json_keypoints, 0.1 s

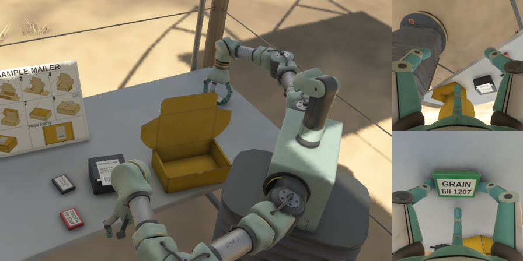R 423 -635 21, 2 19 -98, -80 59 10, 80, tips 0 -57 147, 43 25 146, -32 18 146. L 411 295 180, 0 -19 -98, 82 56 -10, 112, tips 0 64 147, 55 -32 147, -55 -32 147. Base. Camera 91 1190 1291, 16 -77 -62, -95 -30 12
{"right": {"points": [419.9, -657.9, 138.7, 462.3, -664.7, 16.1, 382.7, -605.8, 25.7], "thumb": [0.0, -57.0, 146.8], "index": [43.2, 25.1, 146.2], "middle": [-31.5, 18.1, 146.4]}, "left": {"points": [411.1, 317.1, 297.4, 465.5, 331.9, 172.6, 357.1, 257.7, 186.4], "thumb": [0.0, 64.2, 146.9], "index": [55.3, -32.2, 146.7], "middle": [-55.3, -32.1, 147.0]}, "base": [0.0, 0.0, 0.000]}

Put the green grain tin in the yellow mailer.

{"right": {"points": [419.9, -657.9, 138.7, 453.8, -658.4, 17.1, 391.1, -612.1, 24.7], "thumb": [0.0, -49.0, 145.8], "index": [38.2, 22.1, 146.2], "middle": [-28.5, 16.1, 146.4]}, "left": {"points": [410.9, 317.3, 297.4, 465.5, 331.9, 172.6, 356.9, 257.6, 186.5], "thumb": [0.0, 64.4, 146.9], "index": [55.6, -32.0, 147.2], "middle": [-55.6, -32.4, 146.9]}, "base": [0.0, 0.1, 0.000]}
